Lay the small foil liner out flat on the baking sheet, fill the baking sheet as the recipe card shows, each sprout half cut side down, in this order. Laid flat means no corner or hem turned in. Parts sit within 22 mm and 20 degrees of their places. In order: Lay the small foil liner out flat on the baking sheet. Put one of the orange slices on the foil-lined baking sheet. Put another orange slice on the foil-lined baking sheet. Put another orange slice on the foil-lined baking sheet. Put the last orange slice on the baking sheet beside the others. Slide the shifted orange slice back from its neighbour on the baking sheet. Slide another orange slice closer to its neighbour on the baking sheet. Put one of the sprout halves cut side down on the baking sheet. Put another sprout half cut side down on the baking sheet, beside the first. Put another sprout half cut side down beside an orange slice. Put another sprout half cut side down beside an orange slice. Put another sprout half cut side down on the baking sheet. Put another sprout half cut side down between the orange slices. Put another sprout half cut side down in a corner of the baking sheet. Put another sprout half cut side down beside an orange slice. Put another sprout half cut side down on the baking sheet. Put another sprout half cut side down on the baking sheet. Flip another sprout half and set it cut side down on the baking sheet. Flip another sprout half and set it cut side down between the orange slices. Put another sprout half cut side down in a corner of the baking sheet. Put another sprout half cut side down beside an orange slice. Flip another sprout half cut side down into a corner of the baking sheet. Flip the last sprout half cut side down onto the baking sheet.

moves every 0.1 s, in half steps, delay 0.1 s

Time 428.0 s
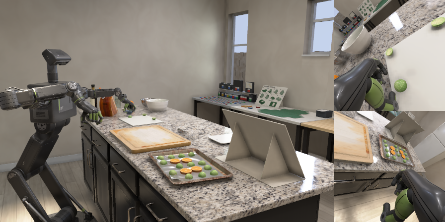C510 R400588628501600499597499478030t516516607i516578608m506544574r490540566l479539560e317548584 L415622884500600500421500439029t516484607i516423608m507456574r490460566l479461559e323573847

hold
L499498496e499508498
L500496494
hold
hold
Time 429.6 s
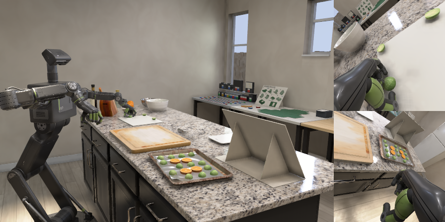C510 R400588627501600499597499478030t516516607i516578608m506544574r490540566l479539560e317548584 L416632880500600500421500439028t516483607i516423608m507456574r490460566l479461559e323574847

Lt501491500i501512501
Lt500501500i500501499
Lt500502499i501503498m500500498r500500498l500499498
Lm500500497r500500497l501500497
Lt500497499i501505499
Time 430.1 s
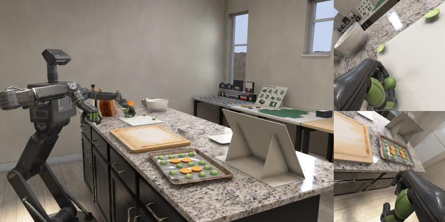C510 R400588627501600499597499478030t516516607i516578608m506544574r490540566l479539560e317548584 L416632880500600500421500439018t517478607i517432608m507456574r490460566l479461559e323574847

Lt500496499i500504499m500500497r500500497l501500498
Lt500497499m500500497r500500497l500500498
Lm500500497
Lm500500497r500499498l500499498
hold
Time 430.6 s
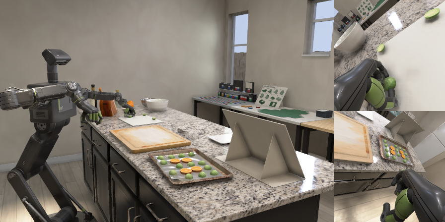C510 R400588627501600499597499478030t516516607i516578608m506544574r490540566l479539560e317548584 L416632880500600500421500439018t517477607i517432608m507456569r490460561l479461555e323574847

L499490498
L499474498m500500499r500499499e498504499
L500452500e498504499
L498430499
L498424499
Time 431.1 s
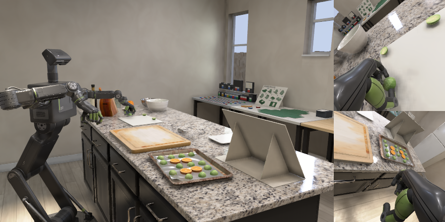C510 R400588628501600499597499478030t516516607i516578608m506544574r490540566l479539560e317548584 L416625880500600500421500439018t517477607i517432608m507456567r490459560l479460554e323575846

L498428499
L499442498
L499458498
L499474498
hold
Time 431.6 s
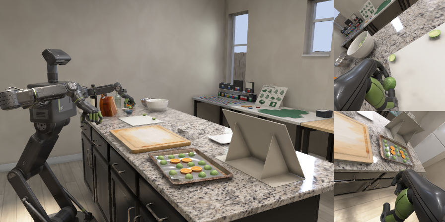C510 R400588628501600499597499478030t516516607i516578608m506544574r490540566l479539560e317548584 L416610880500600500421500439018t517477607i517432608m507456567r490459559l479460554e323572847

hold
hold
B501498500
B505493500
B511487499
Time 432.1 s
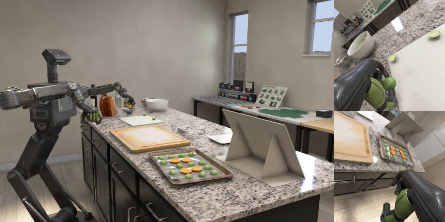C510 R400588627501600499597499478030t516516607i516578608m506544574r490540566l479539560e317548584 L416610880500600500421500439018t517477607i517432608m507456567r490459559l479460554e323572847

B518479499
B523472499
B528466498
B533460498
B537455498
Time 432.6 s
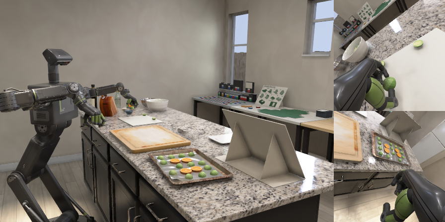C510 R408588610501600499597499477030t516516607i516578608m506544574r490540566l479539560e323548570 L426609863500600500421500439018t517477607i517432608m507456567r490459559l479460554e331572833

B539452498
B541449497
B543447497
B544446497
B544446498
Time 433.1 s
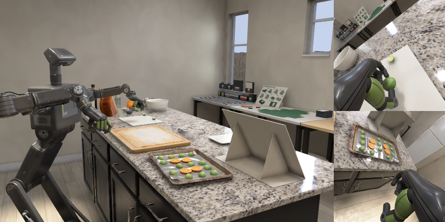C510 R423588578501600499597499476030t516516607i516578608m506544574r490540566l479539560e337548539 L442609830500600500420500440018t517477607i517432608m507456567r490459559l479460554e347572802

Lt498498499 B542448498
B541450497
B538453497
B535457498
B530463499
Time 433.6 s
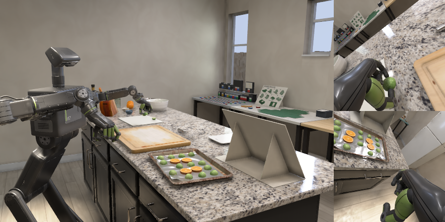C510 R438588545500600500597499475030t516516607i516578608m506544574r490540566l479539560e352548507 L460609797500600500420500441018t516477607i517432608m507456567r490459559l479460554e364572769

B526468499
B521475498
B515482499
B509489499
hold
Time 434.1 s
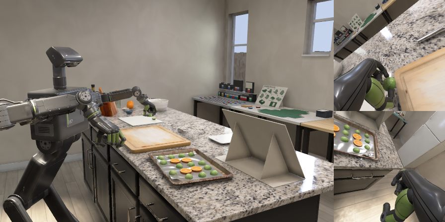C510 R445588527500600500597499475030t516516607i516578608m506544574r490540566l479539560e360548487 L468609779500600500419500441018t516477607i517432608m507456567r490459559l479460554e374572750

hold
L500500500 B500500500
L510500476500504500500
L522498446500508500500
L534498415500512500500
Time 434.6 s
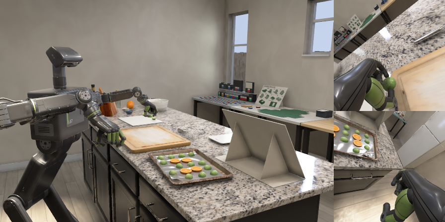C510 R445588528501600499597499475030t516516607i516578608m506544574r490540566l479539560e360548487 L470610777500600500418500443018t516477607i517432608m507456567r490459559l479460554e375572749

L542502392502518499500
L550504382500522500500e540486503
L550504378500524500500e551484502
L550502378500526500500e556478501
L550502376500528500500e562476497
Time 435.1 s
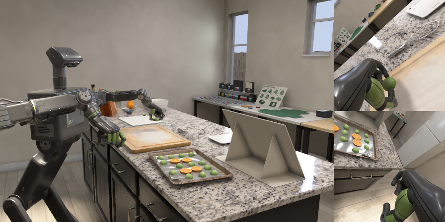C510 R445588528501600499597499475030t516516607i516578608m506544574r490540566l479539560e360548487 L483611747500600500409500459018t516477607i517432608m507456567r490459559l479460554e383568750

L550500376500530500500
L550500378499530498500
L550504376498532501500
L550502376498532501500
L548502378499532498500
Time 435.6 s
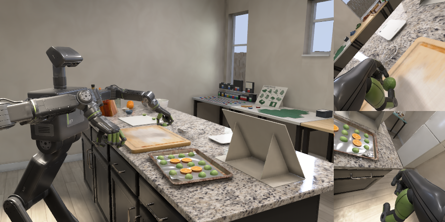C510 R445588527500600499597499475030t516516607i516578608m506544574r490540566l479539560e360548487 L499612710499600500401499489018t516477607i517432608m507456567r490459559l479460554e408557746

L548502378499532498500
L548502378499532498500
L548500376499532498500e589466439
L548500376500532500500e590472429
L550500378500530500500e582484425
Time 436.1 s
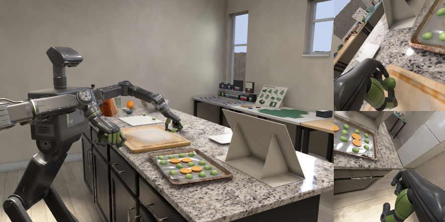C510 R445588527501600499597499475030t516516607i516578608m506544574r490540566l479539560e360548487 L511614680500600500401500517018t516477607i517432608m507456567r490459559l479460554e428550736

L548502378498530499500e576488418
L548502378498530499500
L548502378499528498500
L548502378499526498500
L549502380499522498500
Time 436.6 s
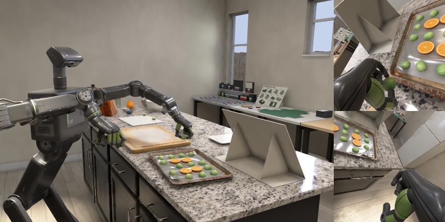C510 R445588527501600499597499475030t516516607i516578608m506544574r490540566l479539560e360548487 L525615647499600500410499543018t516477607i517432608m507456567r490459559l479460554e449548712

L548502382499520498500
L542502392499516498500e536526384
L537502410499512498500e523522392
L527500434
L518498460
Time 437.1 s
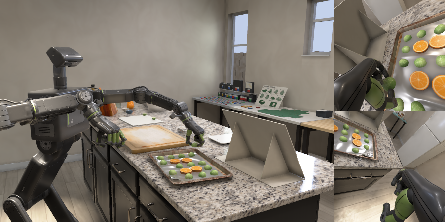C510 R445588527501600500597499475030t516516607i516578608m506544574r490540566l479539560e360547487 L538617616500600500418500557018t516477607i517432608m507456567r490459559l479460554e460555678

L508498485
L502498499t501498499
hold
hold
hold
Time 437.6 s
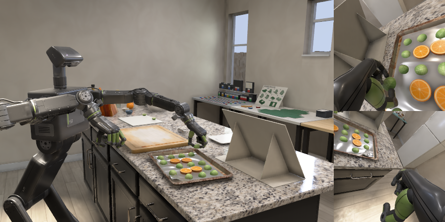C510 R445588527501600499597499475030t516516607i516578608m506544574r490540566l479539560e360547487 L540617614500600500417500556018t517477607i517432608m507456567r490459559l479460554e461556675

hold
L497498505
L498498507
L498496507
hold
hold
